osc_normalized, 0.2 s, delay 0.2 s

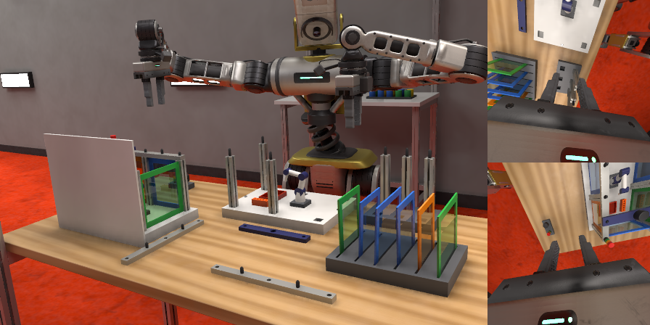R 380 -401 315, 0 0 -100, 100 -9 0, 39. L 341 202 257, 1 0 -100, -100 8 -1, 36. Base. Camera 1548 579 477, -84 -49 -24, -49 87 -7

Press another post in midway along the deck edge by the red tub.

[0.000, 0.000, 0.000, 0.000, 0.000, 0.000, 0.29, -0.071, 0.132, -0.076, 0.000, 0.000, 0.000, 0.35, 0.000, 0.000, 0.000]
